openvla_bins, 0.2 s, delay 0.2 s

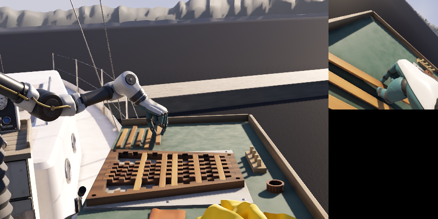R -22 85 1580, 6 97 21, 100 -5 -5, 4, tips 15 33 124, 16 60 125, 7 44 64, -10 41 57, -22 41 52. Base. Camera 448, -5 -98 -21

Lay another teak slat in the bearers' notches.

119 126 101 127 96 143 0 128 128 128 128 128 128 128 128 128 128 128 128 128 128 128 128 128 128
